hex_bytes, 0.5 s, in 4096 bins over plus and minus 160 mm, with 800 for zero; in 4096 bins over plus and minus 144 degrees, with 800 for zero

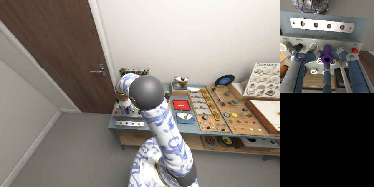R -107 640 405, 2 100 4, -87 0 49, 21, tips 0 -19 144, 16 10 144, -16 9 145. Base. Head 3 48. Camera 1614, 0 74 67, 100 0 0

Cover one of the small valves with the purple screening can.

7F580480B800800800C098008008007F2803805800800800800800800800800
